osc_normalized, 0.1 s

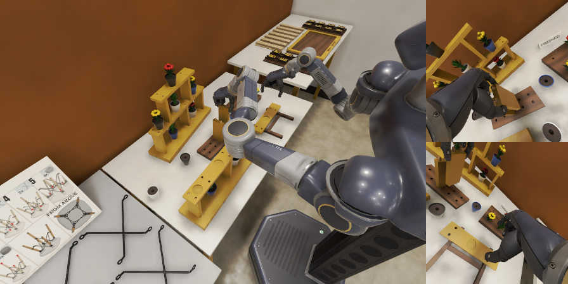R 462 -399 192, 0 0 -100, 100 9 0, 52, tips 15 1 124, 15 92 126, 6 43 74, -10 40 66, -22 39 59. L 602 -162 201, 0 0 -100, -100 6 0, 35, tips 15 -11 124, 15 -79 126, 7 -44 64, -10 -41 57, -22 -40 51. Base. Camera 202 530 846, 37 -55 -74, -84 -54 -2

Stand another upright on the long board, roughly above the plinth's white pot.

[0.000, 0.000, 0.000, 0.000, 0.000, 0.000, -0.09, 0.000, 0.000, 0.000, 0.000, 0.000, 0.000, 0.000, 0.000, 0.000, 0.000, 0.000, 0.000, 0.000, 0.000, 0.000, -0.007, 0.009, 0.148, 0.000, 0.000, 0.000, 0.58, 0.000, 0.000, 0.000, 0.000, 0.000, 0.000, 0.000, 0.000, 0.000, 0.000, 0.000, 0.000, 0.000, 0.000, 0.000, 0.000, 0.000, 0.000]
